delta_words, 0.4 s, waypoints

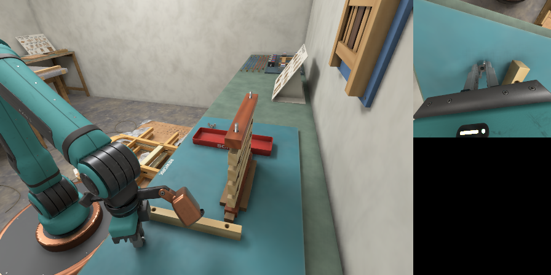R -189 470 288, 0 100 1, -13 -1 99, 17. Camera 1270, -2 54 84, 100 4 0

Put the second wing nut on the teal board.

R down 1 tipaway 0 open 19
